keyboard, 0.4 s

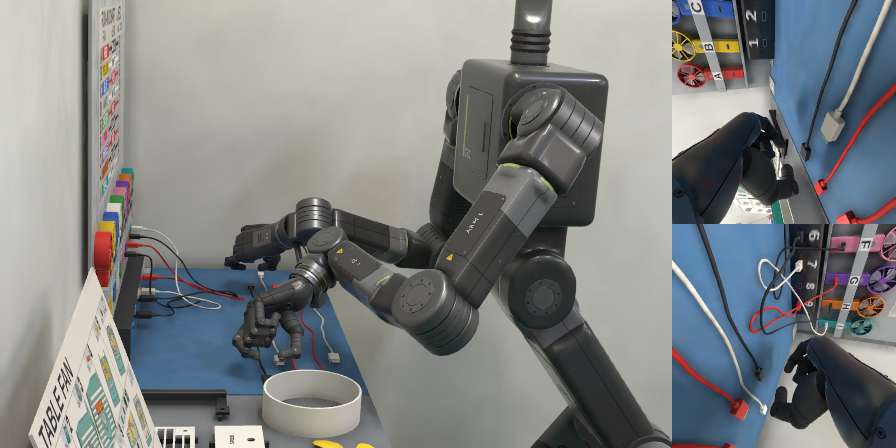R -139 560 1924, -10 64 76, -99 0 -13, 11, tips 17 28 107, 17 66 108, 6 43 74, -10 40 66, -21 39 60. L -70 563 1431, 7 64 -76, 100 0 9, 14, tips 17 -26 107, 17 -67 107, 6 -44 74, -10 -41 66, -22 -39 60. Base. Camera 601, 1 23 97, 100 -6 0

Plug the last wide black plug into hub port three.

R> f2 e1
